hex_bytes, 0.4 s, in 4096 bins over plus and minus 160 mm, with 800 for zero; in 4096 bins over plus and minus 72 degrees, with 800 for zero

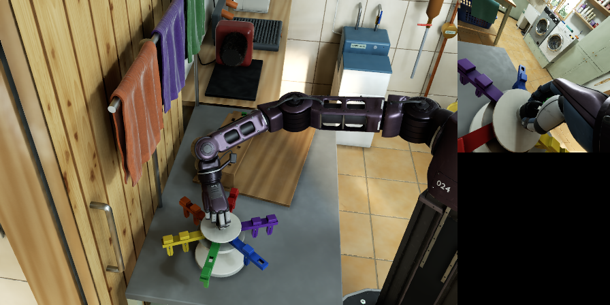R -6 936 823, 0 100 0, 32 0 -95, 25, tips 13 20 104, 20 58 105, 5 56 105, -8 33 55, -18 33 49. Base. Camera 1093, 1 65 76, 100 -2 0

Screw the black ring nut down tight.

7FE7F180380B7FAC2CE3A8108337FD8037E88018017DE7F68017FF7F18068017EB800800800
